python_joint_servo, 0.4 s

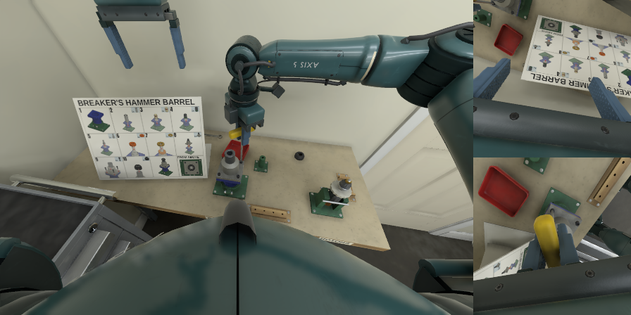R joints 101 16 -97 92 -80 86 135, 450 -16 223, 1 -1 -100, -87 -49 0, 17. L joints 130 30 -113 77 -57 97 -138, 499 184 407, 0 0 -100, 0 100 0, 110. Torso joints 400. Base. Head 0 50. Camera 106 0 544, 64 0 -77, 0 -100 0
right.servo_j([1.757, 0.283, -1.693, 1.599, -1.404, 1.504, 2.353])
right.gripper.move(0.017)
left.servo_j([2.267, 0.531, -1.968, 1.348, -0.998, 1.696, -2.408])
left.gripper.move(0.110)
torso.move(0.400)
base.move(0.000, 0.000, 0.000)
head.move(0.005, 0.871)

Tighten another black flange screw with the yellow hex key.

right.servo_j([1.781, 0.285, -1.732, 1.610, -1.382, 1.472, 2.765])
right.gripper.move(0.000)
left.servo_j([2.265, 0.532, -1.968, 1.350, -0.998, 1.693, -2.407])
torso.move(0.402)
head.move(0.004, 0.869)
